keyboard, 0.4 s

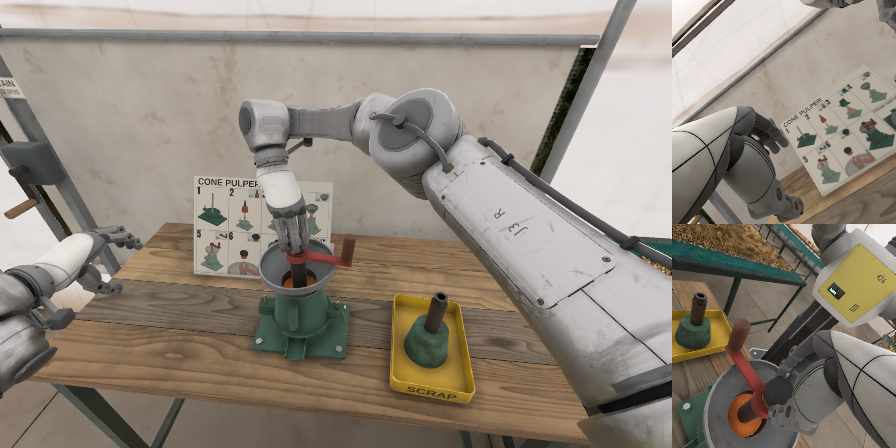R -83 381 481, 0 100 1, 36 1 -93, 33, tips 14 26 134, 26 75 135, 7 75 135, -11 71 132. L -414 416 435, 6 83 56, -9 56 -82, 69, tips 12 -8 134, 25 -94 135, 6 -94 135, -11 -94 131. Base. Head -9 36. Camera 1538, 0 58 81, 100 0 0

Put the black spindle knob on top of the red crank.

R> d1 f1 e46 x15 thumb 0 2 -1 index -1 -1 0
